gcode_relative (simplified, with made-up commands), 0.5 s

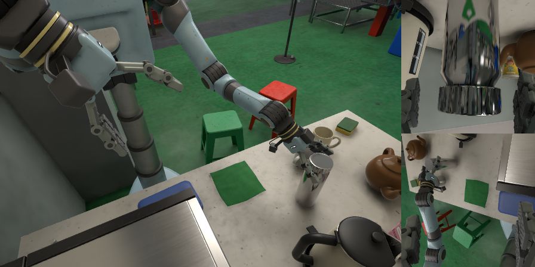R 647 35 554, 4 53 -85, 10 -84 -53, 104. L 662 499 192, 66 41 -62, -53 85 0, 104. Camera 939 10 768, -70 25 -67, 39 92 -7

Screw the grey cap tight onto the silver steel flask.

T2 G91 G1 X4.5 Y3.9 Z-51.8 A7.7 B-12.0 C-0.5 S104.0
